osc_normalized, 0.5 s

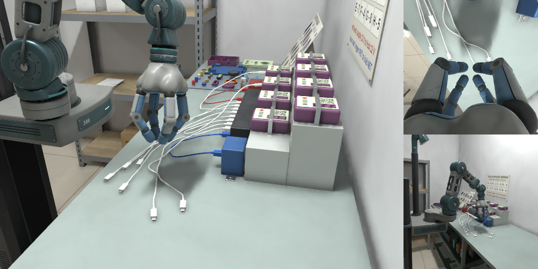R 453 -146 934, -1 -27 -96, 67 -72 20, 22, tips 0 -21 156, 19 0 156, 0 20 156, -20 0 156. Base. Camera 743 -795 1276, -26 86 -44, 96 28 -1

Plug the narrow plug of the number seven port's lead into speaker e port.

[0.370, -0.360, 0.077, -0.143, -0.011, 0.332, 0.68, 0.000, -0.020, 0.010, 0.035, 0.000, 0.018, 0.000, 0.031, 0.016, -0.028, 0.000, 0.018, 0.000, 0.000, 0.000]
